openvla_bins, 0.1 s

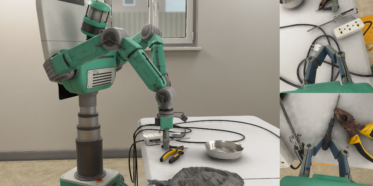R 113 227 1262, 2 99 15, 0 15 -99, 17. L 140 120 1461, 11 82 -56, -99 3 -15, 0. Base. Camera 1168, -1 -99 -15

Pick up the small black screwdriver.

126 128 128 128 128 128 32 128 128 128 128 128 128 0 128 128 128
